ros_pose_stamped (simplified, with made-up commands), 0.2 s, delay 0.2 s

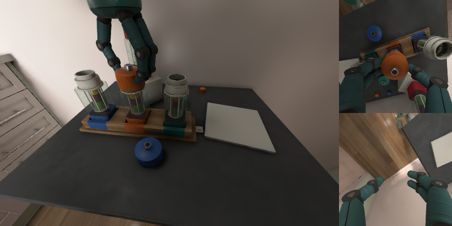R 415 -373 230, 2 3 -100, 35 94 4, 51, tips 0 -35 145, 12 34 147, -12 34 146. L 380 189 157, 0 0 -100, 16 99 0, 48, tips 0 32 145, 12 -32 147, -12 -32 146. Base. Head 20 40. Camera 188 29 243, 72 26 -64, 34 -94 0
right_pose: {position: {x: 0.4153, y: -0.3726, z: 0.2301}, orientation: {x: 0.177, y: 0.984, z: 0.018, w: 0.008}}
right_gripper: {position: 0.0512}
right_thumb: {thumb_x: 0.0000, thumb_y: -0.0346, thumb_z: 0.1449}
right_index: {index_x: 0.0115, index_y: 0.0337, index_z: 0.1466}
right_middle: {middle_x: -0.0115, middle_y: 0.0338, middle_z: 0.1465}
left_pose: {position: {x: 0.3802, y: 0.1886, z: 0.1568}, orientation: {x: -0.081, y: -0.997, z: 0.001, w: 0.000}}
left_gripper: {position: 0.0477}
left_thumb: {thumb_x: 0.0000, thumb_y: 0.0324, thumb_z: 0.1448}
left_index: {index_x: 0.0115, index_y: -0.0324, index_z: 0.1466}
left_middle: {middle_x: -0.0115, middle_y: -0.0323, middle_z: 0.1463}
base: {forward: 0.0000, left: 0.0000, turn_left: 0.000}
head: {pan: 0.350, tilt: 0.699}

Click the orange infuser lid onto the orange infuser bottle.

right_gripper: {position: 0.0517}
right_thumb: {thumb_x: 0.0000, thumb_y: -0.0349, thumb_z: 0.1450}
right_index: {index_x: 0.0115, index_y: 0.0344, index_z: 0.1466}
right_middle: {middle_x: -0.0115, middle_y: 0.0341, middle_z: 0.1465}
left_pose: {position: {x: 0.3802, y: 0.1887, z: 0.1452}, orientation: {x: -0.081, y: -0.997, z: 0.001, w: 0.000}}
left_gripper: {position: 0.0331}
left_thumb: {thumb_x: 0.0000, thumb_y: 0.0049, thumb_z: 0.1349}
left_index: {index_x: 0.0115, index_y: -0.0083, index_z: 0.1406}
left_middle: {middle_x: -0.0115, middle_y: -0.0094, middle_z: 0.1403}
base: {forward: 0.0001, left: 0.0000, turn_left: 0.000}
